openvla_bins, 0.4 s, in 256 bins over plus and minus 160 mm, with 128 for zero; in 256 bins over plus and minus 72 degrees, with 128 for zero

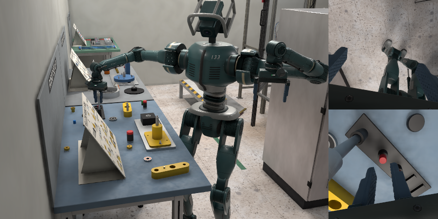R -409 -55 2030, 0 94 35, -96 -10 26, 24. L 447 -48 1383, -1 94 35, -98 -7 17, 110. Base. Camera 1608, 0 -94 -35

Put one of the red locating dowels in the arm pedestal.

128 140 131 128 127 128 64 128 128 128 128 128 128 255 128 128 128
